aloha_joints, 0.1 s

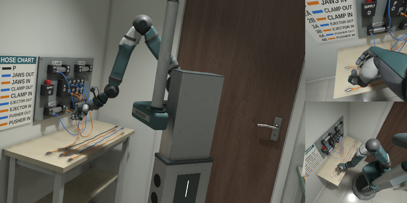R joints -64 33 136 -31 69, 239 450 184, -34 59 -73, 94 23 -24, 11, tips 18 28 106, 17 65 108, 6 43 74. Torso joints 746. Base. Camera -1212 879 602, 85 -50 -18, -48 -86 15
[-1.116, 0.568, 2.371, -0.546, 1.200, 0.12, 0.018, 0.028, 0.106, 0.017, 0.065, 0.108, 0.006, 0.043, 0.074, 0.746, 0.000, 0.000, 0.000]

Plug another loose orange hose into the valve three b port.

[-1.157, 0.688, 2.350, -0.678, 1.139, 0.12, 0.018, 0.028, 0.107, 0.017, 0.065, 0.108, 0.007, 0.044, 0.074, 0.746, 0.000, 0.000, 0.000]
